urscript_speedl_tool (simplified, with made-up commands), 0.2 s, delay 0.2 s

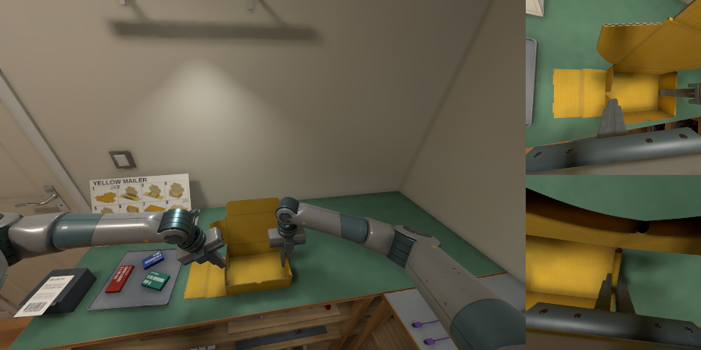R 88 654 415, 2 100 -7, 99 -2 12, 9. L -143 582 366, 30 93 20, 90 -34 28, 0. Base. Camera 686, 0 52 86, 100 0 0

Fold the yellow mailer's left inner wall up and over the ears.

right: speedl(in_tool([0.002, -0.002, 0.001, 0.00, 0.00, 0.00]), a=5)
right: rq_move(255)
left: speedl(in_tool([0.045, -0.243, 0.102, 0.50, -0.17, 0.33]), a=5)
left: rq_move(255)
set_base([0.000, 0.000, 0.00])
